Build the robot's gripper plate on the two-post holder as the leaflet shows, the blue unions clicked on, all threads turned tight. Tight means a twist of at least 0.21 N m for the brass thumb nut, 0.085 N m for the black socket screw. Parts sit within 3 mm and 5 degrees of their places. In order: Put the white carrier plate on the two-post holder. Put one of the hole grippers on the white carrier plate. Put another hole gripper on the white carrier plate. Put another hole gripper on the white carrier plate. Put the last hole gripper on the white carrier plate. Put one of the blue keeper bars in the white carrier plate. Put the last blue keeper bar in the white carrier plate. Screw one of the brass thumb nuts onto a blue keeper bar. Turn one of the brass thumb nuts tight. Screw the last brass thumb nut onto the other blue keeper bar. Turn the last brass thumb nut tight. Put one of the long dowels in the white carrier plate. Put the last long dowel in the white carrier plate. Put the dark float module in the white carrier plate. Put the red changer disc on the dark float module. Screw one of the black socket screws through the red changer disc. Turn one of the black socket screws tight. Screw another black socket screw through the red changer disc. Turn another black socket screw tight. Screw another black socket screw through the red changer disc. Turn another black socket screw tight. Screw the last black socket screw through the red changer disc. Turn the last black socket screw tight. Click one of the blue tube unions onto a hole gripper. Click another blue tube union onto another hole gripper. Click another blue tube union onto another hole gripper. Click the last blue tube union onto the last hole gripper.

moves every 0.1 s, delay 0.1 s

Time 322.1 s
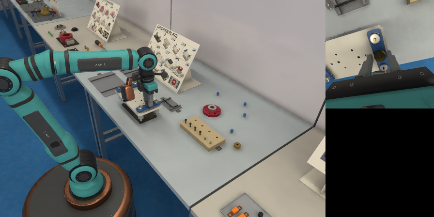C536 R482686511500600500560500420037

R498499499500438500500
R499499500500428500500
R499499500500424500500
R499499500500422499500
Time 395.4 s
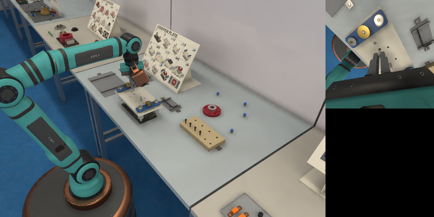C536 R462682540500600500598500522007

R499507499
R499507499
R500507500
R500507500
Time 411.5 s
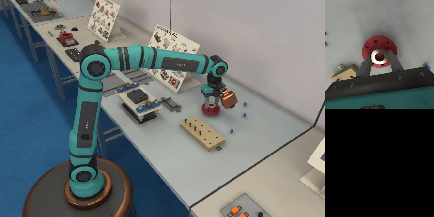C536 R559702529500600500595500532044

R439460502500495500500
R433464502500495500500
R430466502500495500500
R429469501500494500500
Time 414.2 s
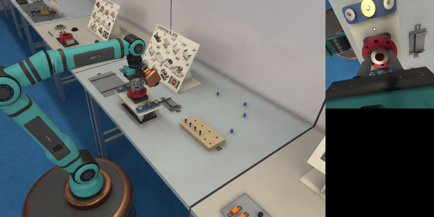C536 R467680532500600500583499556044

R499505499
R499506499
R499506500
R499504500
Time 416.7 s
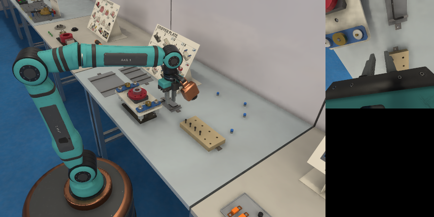C536 R513685507500600500583500556025

R549532473
R536530480
R523526487
R511517493
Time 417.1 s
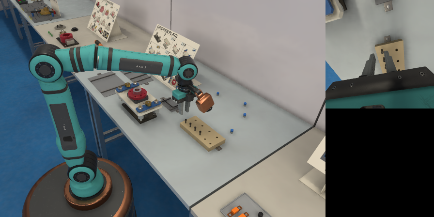C536 R526695500500600500583500556025

R504510497
hold
hold
hold
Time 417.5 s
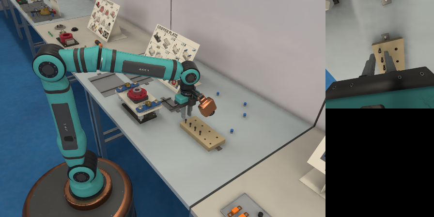C536 R527697499500600500583500556025

hold
R499505501
R498512501
R498517501
R498517501
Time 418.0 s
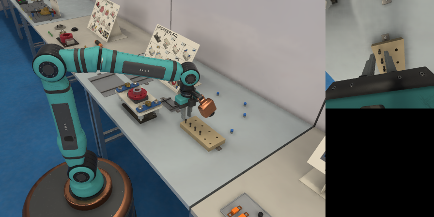C536 R527700500500600500583500556025

R499512500
R499506500
R499502500
R499500500501500500484
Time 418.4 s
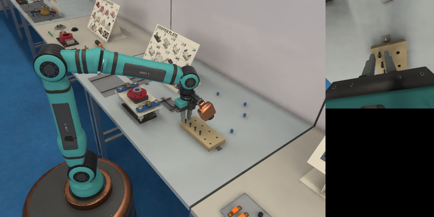C536 R527703500500600500583500556025

hold
R499499500
R499499500500500500497
hold
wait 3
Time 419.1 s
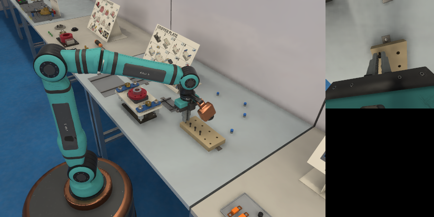C536 R527704500500600500583500556009

R499490500500500500495
R499479500
R499461500
R498447501500498500500
R493439503500490500500
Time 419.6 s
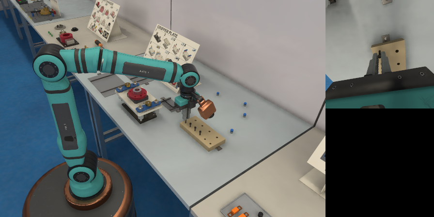C536 R527697500500600500583500556009

R486437508500479500500
R473443515500469500500
R461451523500462500500
R449462530500459500500
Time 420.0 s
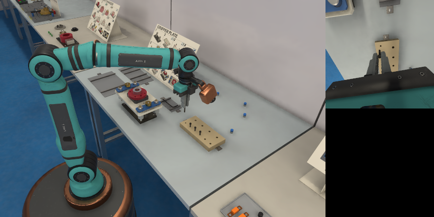C536 R523679502500600500569500572009

R442471534500457500500
R438479536500456500500
R437484537501456501500
R436489538501456501500
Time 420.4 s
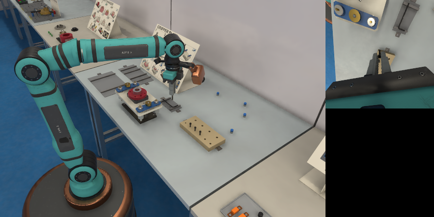C536 R506670513501600499531500595009

R436492538501456501500
R438495536501458501500
R442499533501461501500
R454504526501468501500
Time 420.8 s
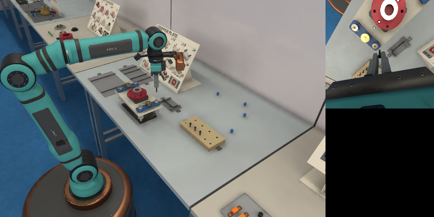C536 R487668524500600499485501599009

R467509519501476500500
R481508511501485500500
hold
hold
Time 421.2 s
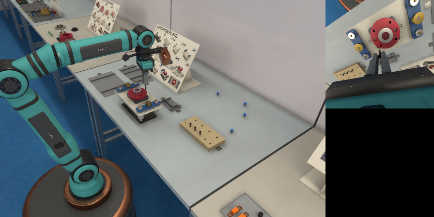C536 R477670530500600500461500592009

R498500500
hold
hold
R498500500
R498501500
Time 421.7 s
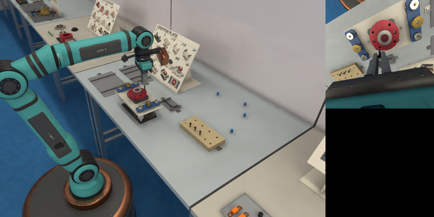C536 R477670530500600500459500591009

R498502500
R498504500
R498506500
R498507500
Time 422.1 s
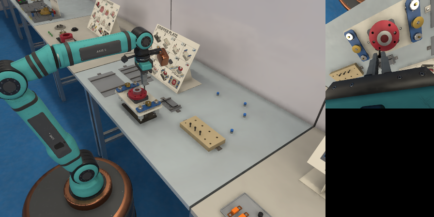C536 R477671531500600500459500591009

R499507500
R499507500
R499507499
R499507499
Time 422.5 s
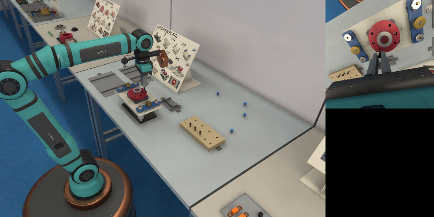C536 R476674531500600500459500591009

R499507499
R499507500
R499508500
R499508500
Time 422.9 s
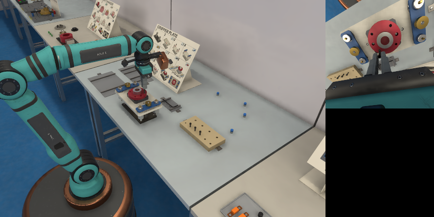C536 R476676531500600500459500591009

R500508500
R500507500
R500507500
R499507499
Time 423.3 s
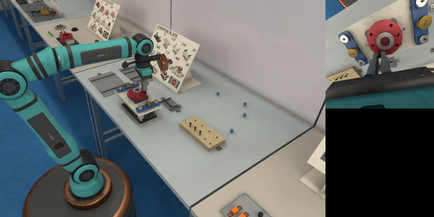C536 R477679531500600500459500591009

R499507499
R499507499
R500507500
R500507500
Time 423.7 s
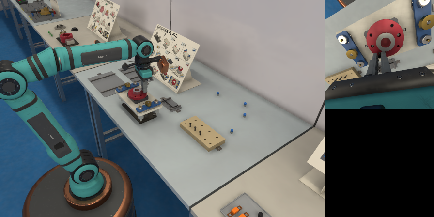C536 R477682531500600500459500591009

R500507500
R499505500
hold
hold
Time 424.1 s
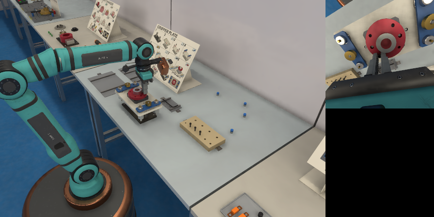C536 R477683531500600500459500591009

R499501500500523500500
R499501500500545500500
R499501500500565500500
R499501499500573500500
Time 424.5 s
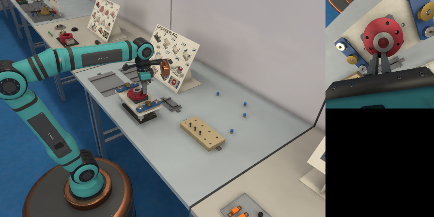C536 R477683531500600500492500600009

R499501499500576500500
R499501500500574500500
R499501500499555500500
R499501500499533500510
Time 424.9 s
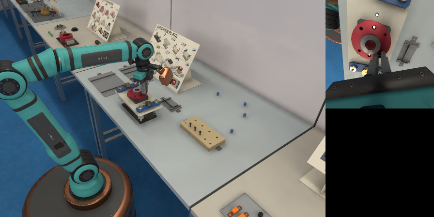C536 R477683530500600500563499578009

R499501500500515500506
hold
hold
R499498499500500500500
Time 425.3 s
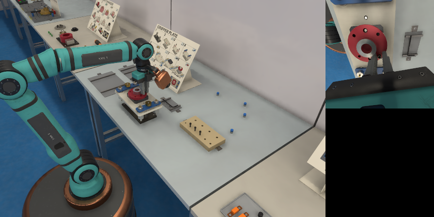C536 R477684531500600500572499569015

R499493499
R499488500
hold
R499492500
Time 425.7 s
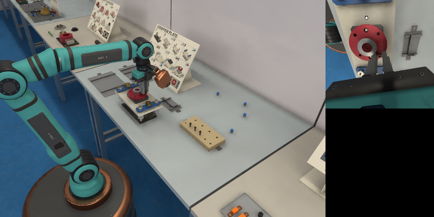C536 R477682531500600500572500569015

hold
hold
hold
R499499499500500500485
hold
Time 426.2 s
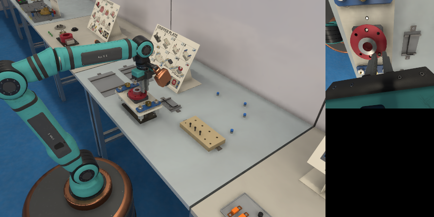C536 R477681531500600500572500569015

R499499500
hold
hold
hold
R499499499500489500500
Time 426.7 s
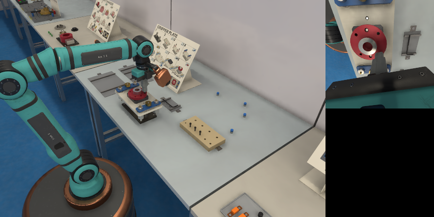C536 R477681531500600500572500569000

R499499499500468500500
R499499499500448500500
R499499500500435500500
R499499500500430500500
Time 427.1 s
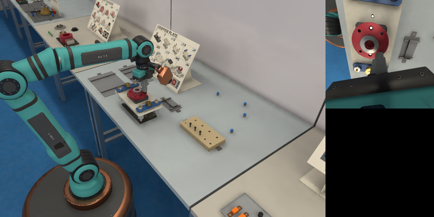C536 R477681531500600500546500589000

R499499500500428500500
R499499499500427500500
R499499499500427500500
R499499499500427500500
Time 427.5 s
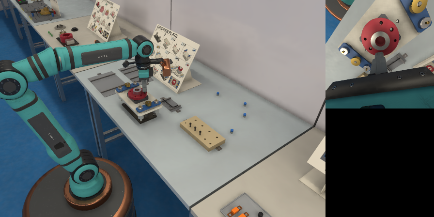C536 R477681531500600500472500596000

R499499500500427500500
R499499500500427500500
R499499500500427500500
R499499499500427501500
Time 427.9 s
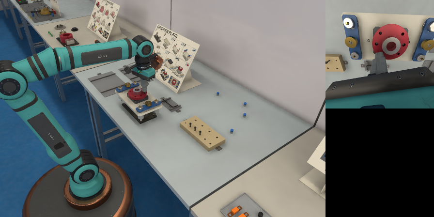C536 R477681531500600499413501550000

R500499499500427501500
R500499499500427501500
R500499500500427500500
R499499500500427500500
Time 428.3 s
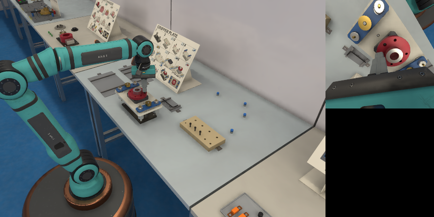C536 R477681531500600500403500475000

R499499500500427500500
R499499500500427500500
R499499500500427501500
R499499499500427500500
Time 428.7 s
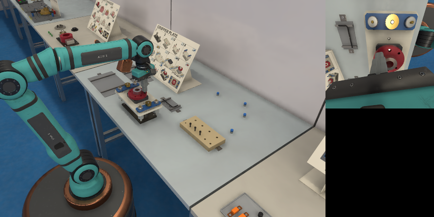C536 R477681531500600500448500414000

R499499499500427500500
R499501499500439500500
R499504500499459500500
R499506500499492500500
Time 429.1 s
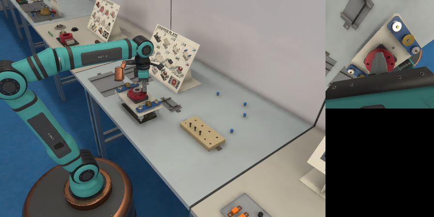C536 R477681530500600501511501401000

R499505500499527500500
R499503500500554500500
R499503500500570500500
R499503500500577500500
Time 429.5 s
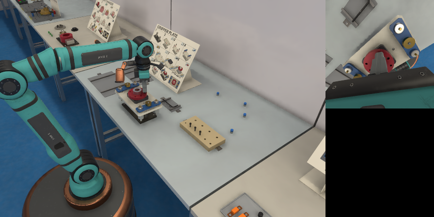C536 R477682531500600500495500400000

R499504500500579500500
R499504500501580500500
R499504500501580500500
R499504500501580500500
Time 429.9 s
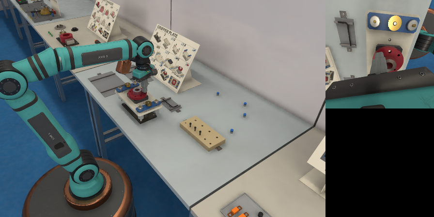C536 R477682530500600500424500435000

R499504500500580500500
R499504500500580500500
R499504500500580500500
R499504500500580499500
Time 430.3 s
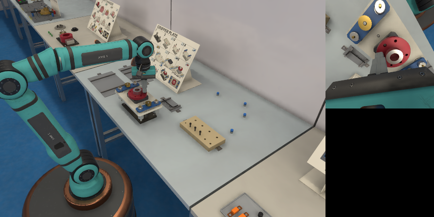C536 R477682530500600500401500513000

R500504500500580499500
R500504500500580499500
R500504500500580499500
R500504500500580500500
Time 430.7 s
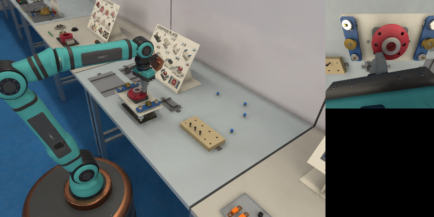C536 R477682530500600500443500582000

R500504500500580500500
R500504500500580500500
R500504500499580500500
R500504500499580500500
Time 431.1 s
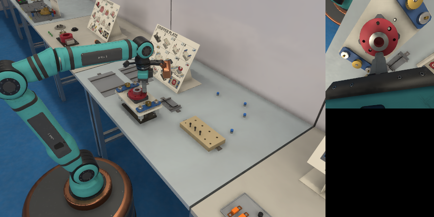C536 R477682531500600501522499598000

R500504500499580500500
R500504500499580500500
R500504499499580500500
R500504499500580500500
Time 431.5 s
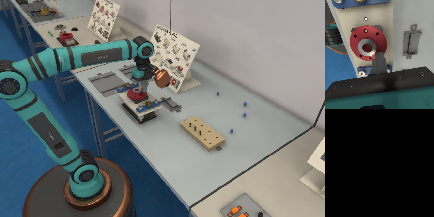C536 R477682531500600500587500549000

R500504499500580500500
R500504499500580500500
R499504499499580500500
R499504499499568501500
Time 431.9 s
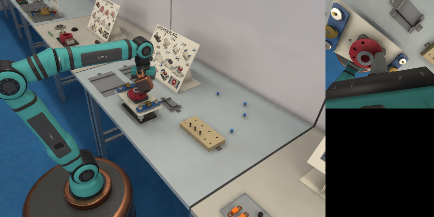C536 R477682531501600501595500469000

R499504499500546501500
hold
hold
hold
